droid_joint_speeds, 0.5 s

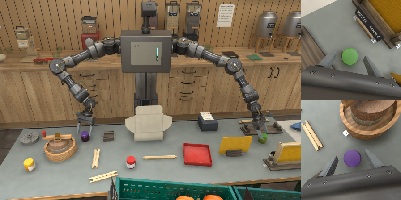R joints 67 62 -121 113 -22 -53 -42, 429 -425 924, 47 -17 -87, -34 -94 0, 82. L joints 60 67 -116 50 -15 -2 -44, 457 810 924, 37 38 -85, 72 -70 0, 82. Torso joints 938. Base. Camera 1640 -15 1910, -86 3 -51, 3 100 1

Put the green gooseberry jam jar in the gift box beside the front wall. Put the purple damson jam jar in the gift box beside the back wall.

[-0.06, -0.04, -0.05, -0.08, 0.18, 0.01, -0.09, 0.25, -0.11, -0.11, 0.01, -0.20, 0.06, 0.09, 0.05, 0.25, 0.000, 0.000, 0.000, 0.000]
